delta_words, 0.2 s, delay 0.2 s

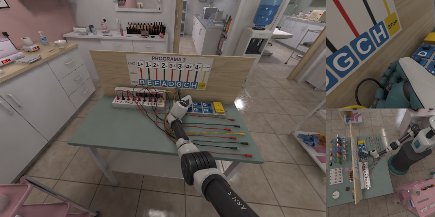R 123 515 686, -32 48 82, 93 -2 37, 0, tips 19 36 105, 19 56 106, 6 44 69, -10 40 62, -22 40 54. Base. Head -6 35. Camera 567, 1 67 75, 100 -1 0

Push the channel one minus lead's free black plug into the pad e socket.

R right 15 up 32 near 33 tipnear 4 ccw 3 tipright 4 open 10t499493502i499509502m501499505r500500504l501500505
